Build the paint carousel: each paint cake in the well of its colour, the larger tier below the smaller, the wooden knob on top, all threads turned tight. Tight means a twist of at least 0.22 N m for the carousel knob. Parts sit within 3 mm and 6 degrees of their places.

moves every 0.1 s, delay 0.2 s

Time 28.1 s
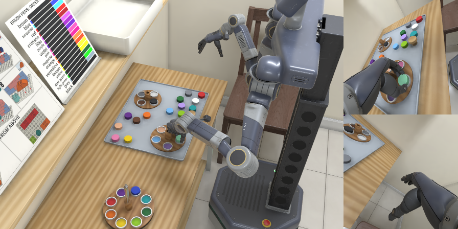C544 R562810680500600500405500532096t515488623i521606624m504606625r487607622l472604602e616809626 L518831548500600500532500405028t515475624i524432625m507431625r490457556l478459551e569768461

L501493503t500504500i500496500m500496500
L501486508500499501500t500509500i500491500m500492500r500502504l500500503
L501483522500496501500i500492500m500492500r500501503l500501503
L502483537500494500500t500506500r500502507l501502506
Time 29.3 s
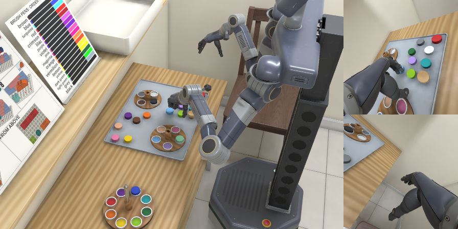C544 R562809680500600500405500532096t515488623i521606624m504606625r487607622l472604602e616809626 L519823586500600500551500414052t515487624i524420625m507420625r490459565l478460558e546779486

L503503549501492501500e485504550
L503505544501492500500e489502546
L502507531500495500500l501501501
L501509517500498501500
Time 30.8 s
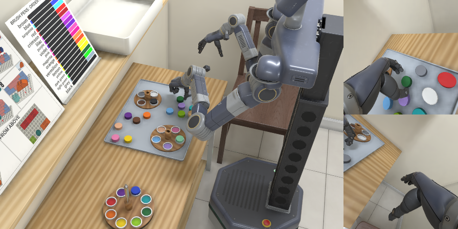C544 R562810681500600500405500532096t515488623i521606624m504606625r487607622l472604602e616809626 L520828618500600500566500425052t515487624i524420625m507420625r490460566l479461560e537784519

hold
L501507500t500491500i500508500m500508500
L501513499t500488500i500512500m500511500
L501512499t500488500i500512500m500511500
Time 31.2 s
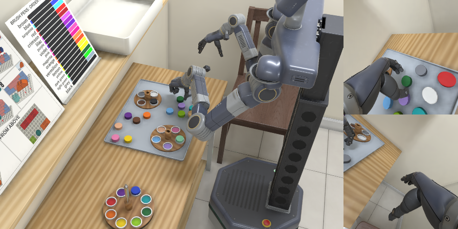C544 R562810680500600500405500532096t515488623i521606624m504606625r487607622l472604602e616809626 L520828618500600500566500425051t515486624i524421625m507420625r490460566l479461560e537784518

L501508499t500499500i500501500m499500500l500500499
Lt501495499i499502499m499502499r500500498l500499498
Lt501490498i499504499m500504499r500500497l501500497
Lt501488498i499506499m500506499l501500497
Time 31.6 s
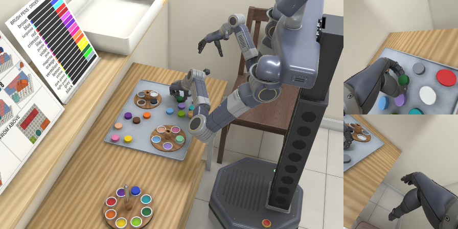C544 R562810680500600500405500532096t515488623i521606624m504606625r487607622l472604602e616809626 L521833617500600500566500425032t515477624i524430625m506429625r490460566l479461559e539786518

L500498499i499506499m500505499r500500497
L501491499t501489498i499507499m500506499r500500497l500500497
L500481496e493492498
L499468487r500500497l500500498e491488490
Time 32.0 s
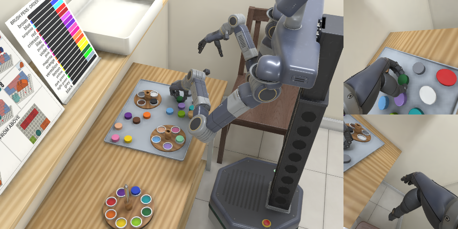C544 R562810680500600500405500532096t515488623i521606624m504606625r487607622l472604602e616809626 L521832617500600500566500425027t515474624i523432625m506431625r490460562l479461556e539786518

L496461475m500506498l500499498e493488481
L494468462r500500497e500492469
L493480452e509496458
L492490447t500489497m500505498r499499498l500499499e518499453
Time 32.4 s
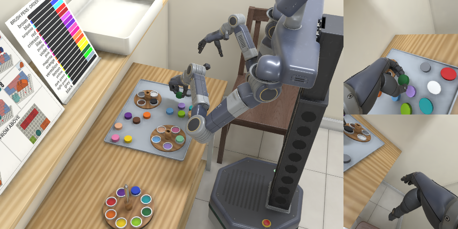C544 R562810681500600500405500532096t515488623i521606624m504606625r487607622l472604602e616809626 L519817607499600500566501425027t515474624i523432625m506432625r491460559l479460553e537782509

L492497445e524499452
L492501445e528498453
L492501445r500499499l500499499e531495456
L491501445e533492459
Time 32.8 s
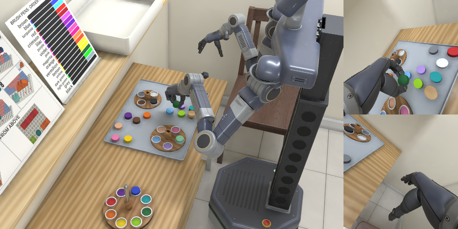C544 R562810680500600500405500532096t515488623i521606624m504606625r487607622l472604602e616809626 L515815586499600501566501425027t515474624i523432625m506432625r490459557l478459552e543781493

L491501445
L492501445t501488497r500498499
L492501446
L491501446
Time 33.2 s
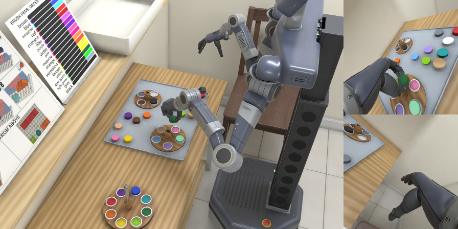C544 R562810680500600500405500532096t515488623i521606624m504606625r487607622l472604602e616809626 L510816562499600501566501425027t515474624i523432625m506431625r490458556l478458551e558779474

L491501445e529484479
L491500445e527484482
L491500446e525487487
L492501446e522491491
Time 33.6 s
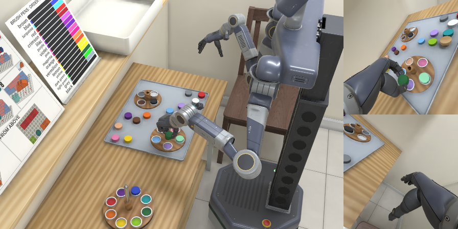C544 R562810680500600500405500532096t515488623i521606624m504606625r487607622l472604602e616809626 L506816538500600500566501425027t515474624i523432625m506431625r490457556l478458551e574773462

L492501446e519493493
L491500446e514494495
L491500446e510495497
L491501446e505496498
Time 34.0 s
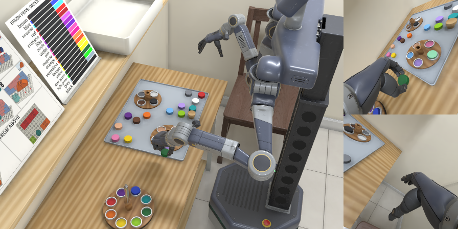C544 R562809680500600500405500532096t515488623i521606624m504606625r487607622l472604602e616809626 L500817510500600501566501425027t515474624i523432625m506431625r490457556l478458551e586768457

L491501446499500500500e501496498
L490502446e495496498
L488502447e489496499
L485503448e482495500
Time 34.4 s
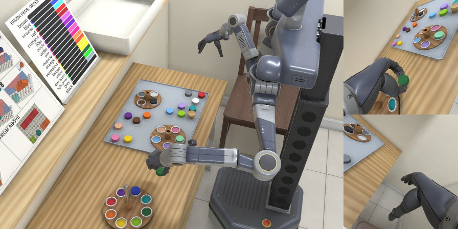C544 R562810680500600500405500532096t515488623i521606624m504606625r487607622l472604602e616809626 L496818489500600500566500425027t515474624i523432625m506431625r490457556l478458551e587767456

L483504450e476493501
L482507451e471493503
L482510455e466493505
L488513468e472496506
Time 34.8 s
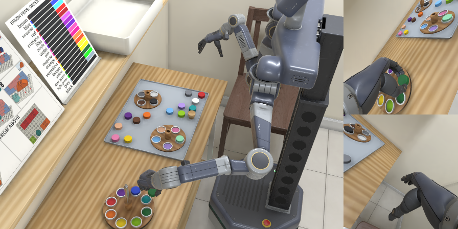C544 R562809680500600500405500532096t515488623i521606624m504606625r487607622l472604602e616809626 L488820466500600501566500425027t515474624i523432625m506431625r490457556l478458551e580764456

L494513483
L499509493
L501505498
L501502500
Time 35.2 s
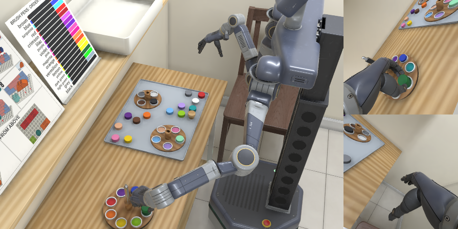C544 R562809680500600500405500532096t515488623i521606624m504606625r487607622l472604602e616809626 L483825454500600500566500425027t515474624i523432625m506431625r490457556l478458551e568763459

hold
hold
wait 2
L502499502
Lt502488497i500506498m499506498
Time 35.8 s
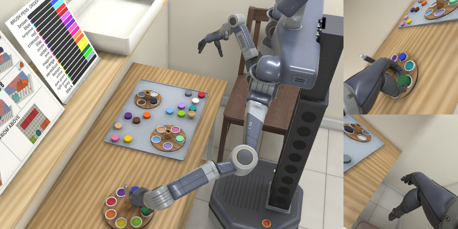C544 R562809680500600500405500532096t515488623i521606624m504606625r487607622l472604602e616809626 L483827454500600500566500425027t515474624i523432625m506431625r490457556l478458551e568763459

hold
L501498501
hold
hold
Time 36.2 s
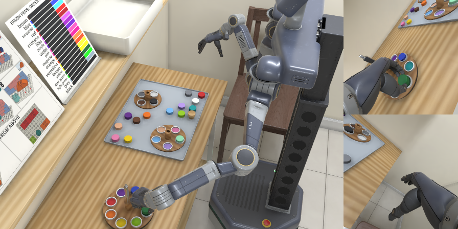C544 R562809680500600500405500532096t515488623i521606624m504606625r487607622l472604602e616809626 L483826454500600500566500425027t515474624i524433625m505432625r490457556l478458551e568764459

L502500500
L502502499
L502504499
L501505500
L501503501
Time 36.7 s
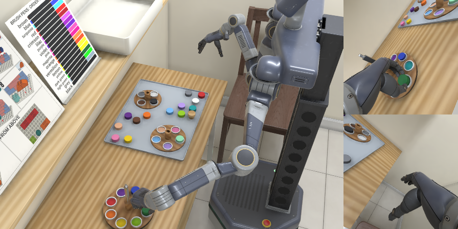C544 R562809680500600500405500532096t515488623i521606624m504606625r487607622l472604602e616809626 L483827454500600500566500425027t515474624i524432625m505432625r490457556l478458551e568764459

hold
hold
hold
L501500500t500494499i499503499m500503499
L501501500t500499500i500501500m500501500
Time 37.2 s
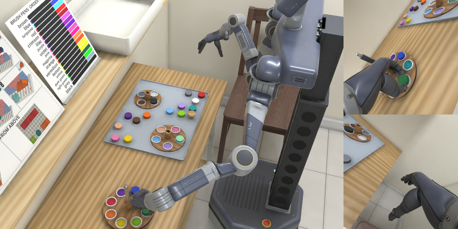C544 R562809680500600500405500532096t515488623i521606624m504606625r487607622l472604602e616809626 L483829454500600500566500425027t515474624i524432625m505432625r490457556l478458551e568765460

Lt500502500i500499500m500498500
L501498501t500502500i500497500m500497500
L502490502t500503500i500496500m500496500
L504482505t500508500i500492500m500492500r500501502l500501501
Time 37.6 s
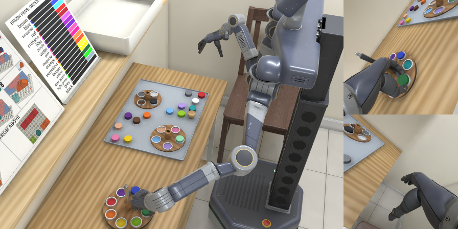C544 R562809680500600500405500532096t515488623i521606624m504606625r487607622l472604602e616809626 L483829454500600500566500425031t515476624i524431625m505430625r490457556l478458551e568765460

L511480519t500509500i500491500m500492500r500504504l500501503
L517483535t500507500m501494500r500501505l500501503e529501491
L507490546501500500500t500504500i500496500r500501503l501501505e518502496
L493496551r500499504l500500503e499504502
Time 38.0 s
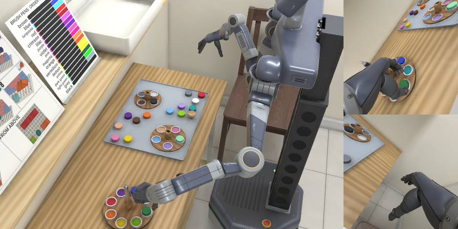C544 R562810680500600500405500532096t515488623i521606624m504606625r487607622l472604602e616809626 L487822462500600500566500425049t515485624i524421625m506421625r490459559l478459554e577764457

L482499552r500500504l500500503e486503505
L477500551e478502507
L475499549r500500502e473499508
L475499548l501500501
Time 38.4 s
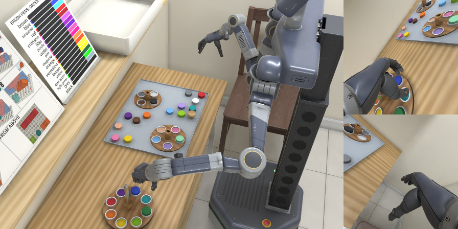C544 R562810680500600500405500532096t515488623i521606624m504606625r487607622l472604602e616809626 L482821482500600500566500425051t515487624i524420625m506420625r490459564l478460557e575765458

L475498548r500501501
L474499548r500501501
L474499548l500501501e466496518
L474499548e465495521
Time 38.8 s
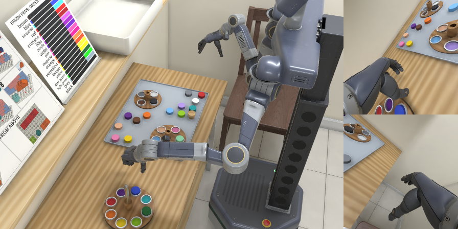C544 R562809680500600500405500532096t515488623i521606624m504606625r487607622l472604602e616809626 L470821506500600500566500425052t515487624i524420625m506420625r490460565l479460558e559765464

L474498547e465494524
L475498547
L475499548
L475500548
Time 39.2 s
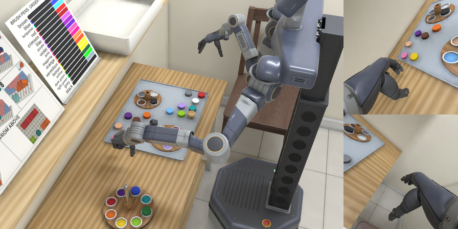C544 R562809680500600500405500532096t515488623i521606624m504606625r487607622l472604602e616809626 L459821525500600500566500425052t515487624i524420625m506420625r490460566l478461559e547763472

L475503546
L477507542e472496542
L484510530
L492512516
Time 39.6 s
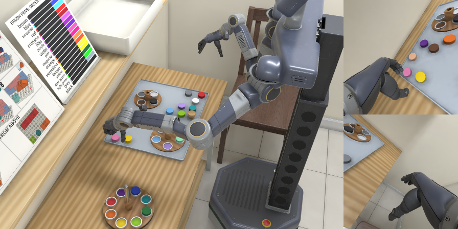C544 R562810680500600500405500532096t515488623i521606624m504606625r487607622l472604602e616809626 L447823548501600500566500425052t515487624i524420625m506420625r490460566l478461559e531761493

L498510506
L501505501
hold
L501500500
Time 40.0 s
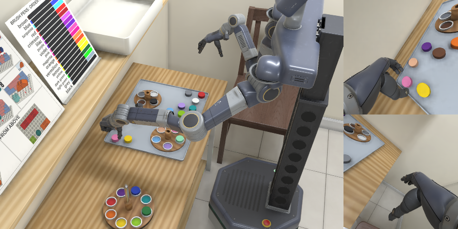C544 R562810680500600500405500532096t515488623i521606624m504606625r487607622l472604602e616809626 L444827553500600500566500425052t515487624i524420625m506420625r490460566l478461559e529762499

hold
hold
L502506500t500496500i500504500m500504500
L502513500t500488500i500512500m500511500
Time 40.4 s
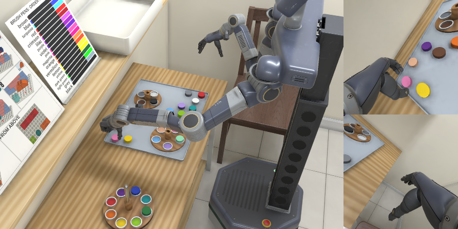C544 R562810680500600500405500532096t515488623i521606624m504606625r487607622l472604602e616809626 L444828553500600500566500425052t515487624i524420625m506420625r490460566l478461559e529762499

L502512500t500488500i500512500m500511500
L501507500t500499500i499501500m500501500
Lt500496499i499501500m500502500r500500499
Lt501491498i499504499m500504499r500500497l501500497
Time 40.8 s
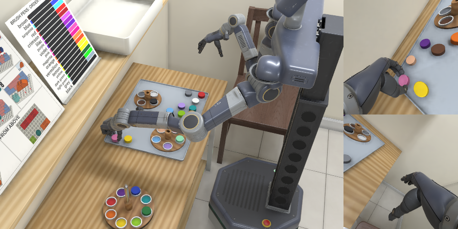C544 R562810680500600500405500532096t515488623i521606624m504606625r487607622l472604602e616809626 L445833553500600501566500425032t515477624i524430625m506430625r490460566l478461559e529765501

Lt501487497i500507499m500507498
Lr500500497
L502492500t500490498i500506499m500506498r500500497l501500498
L504483500l500500498
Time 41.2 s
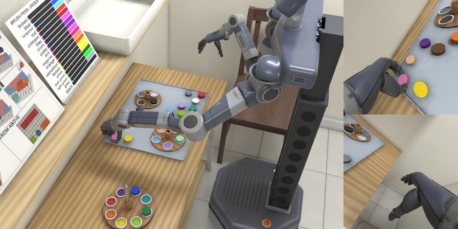C544 R562810680500600500405500532096t515488623i521606624m504606625r487607622l472604602e616809626 L445833553500600501566500425028t515474624i524431625m506431625r490460563l479461557e529765501

L511471502r500500497l500500498
L521464504t501489498i499505499l500500498e506483472
L534469506r500499497l500499498
L544478507
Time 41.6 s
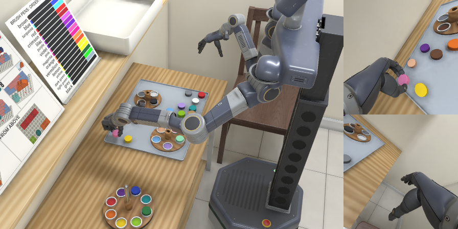C544 R562810680500600500405500532096t515488623i521606624m504606625r487607622l472604602e616809626 L448824553500600501566501425027t515474624i524432625m507431625r490460560l479461554e530763496

L549487509
L551495510r499499499l500499499e516496477
L551499511
L551499511
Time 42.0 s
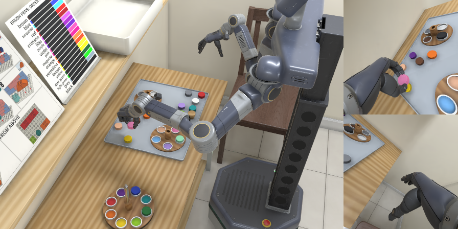C544 R562809680500600500405500532096t515488623i521606624m504606625r487607622l472604602e616809626 L470816557499600500566501425027t515474624i524432625m507431625r490459557l479459552e538757479

L551499510r500499499l500499499
L551500510e514503488
L551502510e513505491
L549506510e513511494
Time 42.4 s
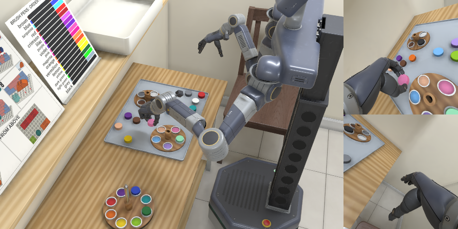C544 R562810680500600500405500532096t515488623i521606624m504606625r487607622l472604602e616809626 L489816560499600501566501425027t515474624i524432625m507431625r490458556l478458551e544759473

L545514509
L538521507
L523521505
L510518502
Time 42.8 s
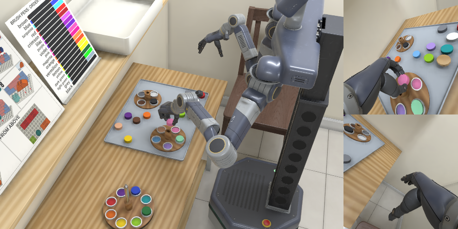C544 R562810680500600500405500532096t515488623i521606624m504606625r487607622l472604602e616809626 L510820564499600501566501425027t515474624i524432625m507431625r490458556l478458551e551764469

L503512500499500499500
L501506500
hold
L501500500
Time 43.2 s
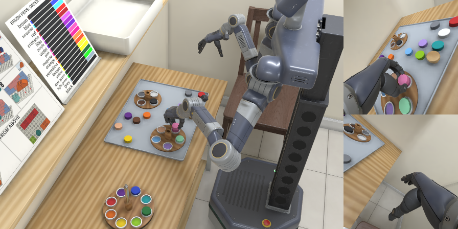C544 R562810680500600500405500532096t515488623i521606624m504606625r487607622l472604602e616809626 L514827564500600500566500425027t515474624i524432625m507431625r490458556l478458551e555770470

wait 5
L500500500
hold
L501499500
hold
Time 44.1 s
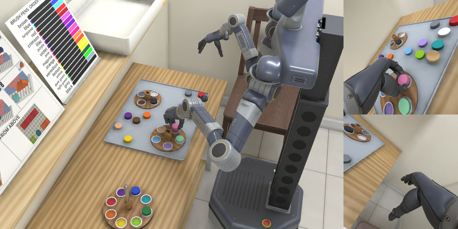C544 R562810680500600500405500532096t515488623i521606624m504606625r487607622l472604602e616809626 L514828564500600500566500425027t515474624i524432625m507431625r490458556l478458551e555770470

hold
L501501499500500501500
L501504499
L502505499
L501505499
L500503500
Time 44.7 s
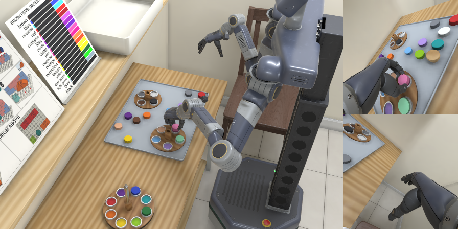C544 R562810680500600500405500532096t515488623i521606624m504606625r487607622l472604602e616809626 L514829564500600500566500425027t515474624i524432625m507431625r490458556l478458551e556771470

L501501500
L501500500
Lt502489497m499505499r500499499
Lt502491498i499504499m500504499r500499500
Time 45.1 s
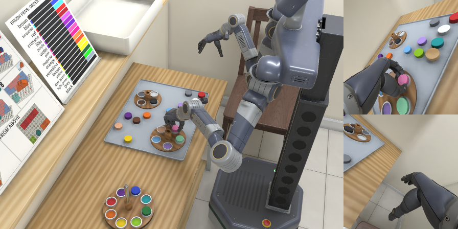C544 R562810680500600500405500532096t515488623i521606624m504606625r487607622l472604602e616809626 L514830564500600500566500425027t515474624i524432625m507431625r490458556l478458551e556771470

L501500500t500497500i500501500m500501500
L501501500t499501500i500499500m500499500r500501500
L501501500t499502500i500498500m500498500
L501499500t500503500i500497500m500497500
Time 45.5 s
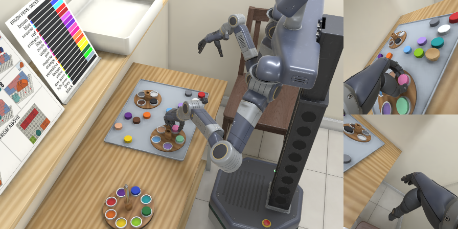C544 R562810680500600500405500532096t515488623i521606624m504606625r487607622l472604602e616809626 L514831564500600500566500425029t516475624i524431625m506431625r490457556l478458551e556771470

L502493502t500504500i500496500m500496500
L504487506t500510500i500491500m500491500r500502503l500502504
L510484519r500501506l500501503e487500510
L517483532r500501505l501502505
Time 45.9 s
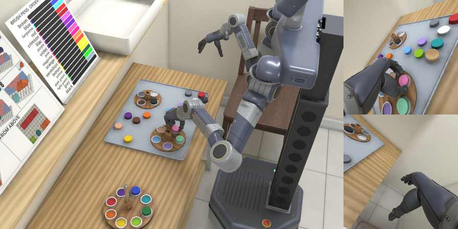C544 R562810680500600500405500532096t515488623i521606624m504606625r487607622l472604602e616809626 L514828565500600500566500425040t515480624i524425625m506425625r490459557l478459552e555771470

L521488540i500498500l500500503
L522494543r500500502l500500503
L523497544r500500502l500500502e480517540
L523499544r500500502e481515543
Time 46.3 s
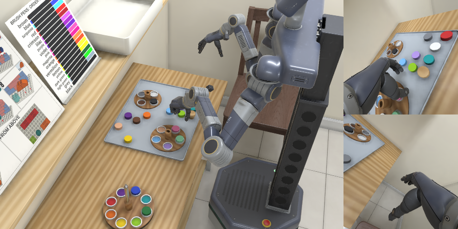C544 R562810680500600500405500532096t515488623i521606624m504606625r487607622l472604602e616809626 L522823579500600500566500425051t515486624i524420625m506420625r490460562l478460556e549775479

L523500544r500500502l501500501e484514545
L523501543r500500502l501500501e487512546
L522503542r500500502e491510545
L520506538l500501501e495508541
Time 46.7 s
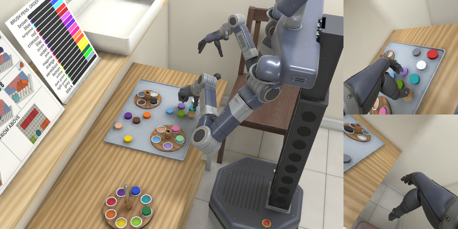C544 R562810680500600500405500532096t515488623i521606624m504606625r487607622l472604602e616809626 L532823599500600500566500425051t515486624i524420625m506420625r490460564l479460558e541782498

L515508527e498506528
L508509514
L503507505
L502504501
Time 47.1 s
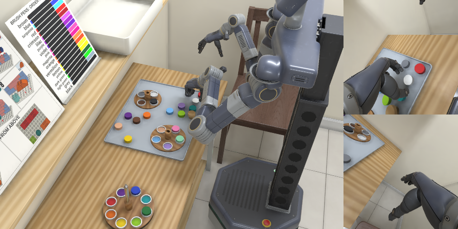C544 R562810681500600500405500532096t515488623i521606624m504606625r487607622l472604602e616809626 L539827613500600499566500425051t515486624i524420625m506420625r490460566l479461559e539786517

L501502499
hold
hold
hold
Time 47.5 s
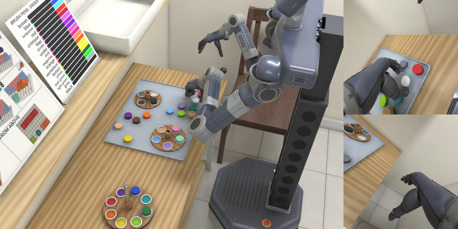C544 R562810680500600500405500532096t515488623i521606624m504606625r487607622l472604602e616809626 L540828614500600500566500425051t515486624i524420625m506420625r490460566l479461559e539786517

L501506500t500491500i500508500m500508500
L500512500t500488500i500512500m500512500
L500511499t500488500i500512500m500512500
L501507499t500498500i500501500m500501500
L501504499t500494499i500502499m500502499r500500498l500500498
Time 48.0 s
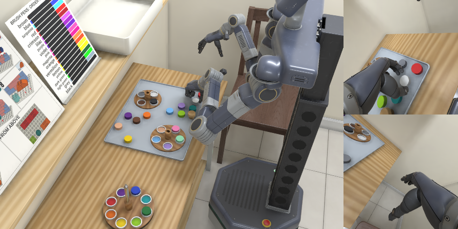C544 R562810681500600500405500532096t515488623i521606624m504606625r487607622l472604602e616809626 L539831614500600500566500425033t515477624i524429625m506429625r490460566l479461559e541788516

Lt501489497i499504498m500504498r500500497l501500497
Lt501489497i499505499r500500497
L500498500t501489497i499506499m500506498r500500497l501499497
L498493500t500490498r500500497
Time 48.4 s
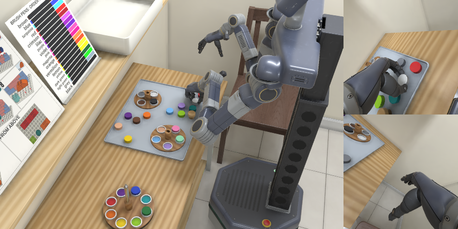C544 R562810680500600500405500532096t515488623i521606624m504606625r487607622l472604602e616809626 L540833614500600500566500425028t515474624i524431625m506431625r490460564l479461558e541788516

L495487501r500500497l500500498
L482483504r500500497l500500498e488488503
L469482508e484483505
L460487510r500499498l500499498e485483506
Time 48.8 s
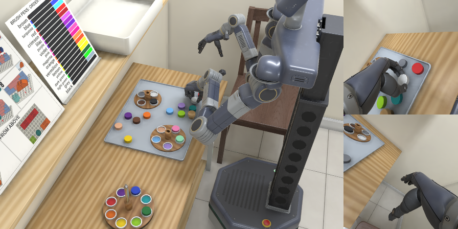C544 R562810680500600500405500532096t515488623i521606624m504606625r487607622l472604602e616809626 L538830614500600500566500425027t515474624i523432625m507431625r490460561l479460555e540787517

L456492511e487484507
L454496511501500500500e488485509
L454498511r499499498l500499499e490486510
L454499511e491487513
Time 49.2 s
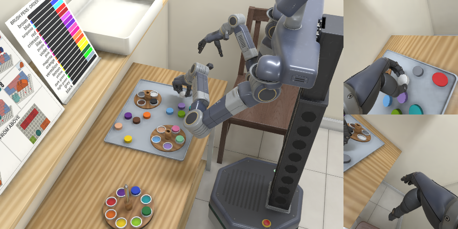C544 R562810681500600500405500532096t515488623i521606624m504606625r487607622l472604602e616809626 L522825619500600499566500425027t515474624i523432625m507431625r491459558l479459552e534780520

L455500511e491486516
L456501510r500498499
L460502509
L471504507
